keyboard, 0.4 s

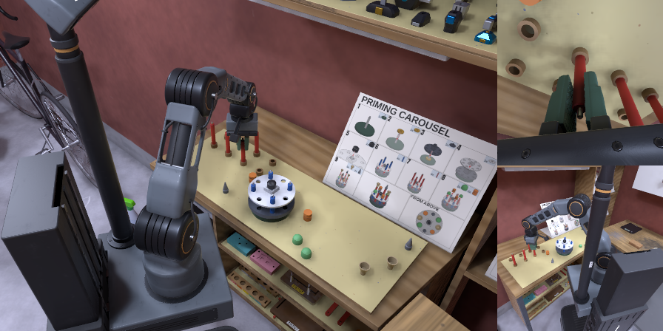R -32 828 1104, 0 100 -1, -100 0 3, 13. Base. Camera 922, -1 64 77, 100 2 0

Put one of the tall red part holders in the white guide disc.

> d11 r52 s20 x12
